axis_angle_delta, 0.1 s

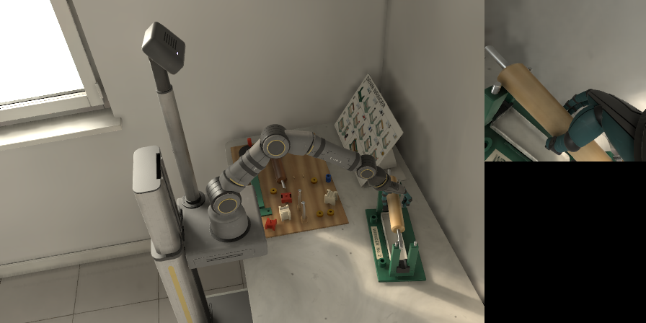R 639 -51 926, 0 0 -100, 97 -24 0, 51, tips 13 8 105, 18 71 105, 3 72 105. Base. Camera 102 -1190 2283, 2 74 -67, 98 -14 -12

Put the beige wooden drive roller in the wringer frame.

position: 0.0 0.0 0.0; gripper: 5.4; thumb: 0.0 -0.2 0.0; index: 0.0 0.2 0.0; middle: 0.0 0.1 0.0
base: 0.0 0.0 0.0
